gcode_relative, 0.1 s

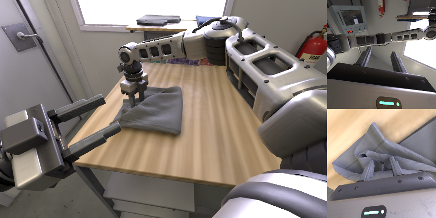R 559 -222 828, 0 0 -100, 43 -90 0, 44. L 314 -63 1029, 2 -99 10, 96 5 29, 56. Base. Head -34 40. Camera 110 -48 1191, 63 -43 -64, -56 -83 0

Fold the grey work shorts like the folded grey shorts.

T1 G91 G1 X0.0 Y0.0 Z0.0 A0.0 B0.0 C0.0 S36.8
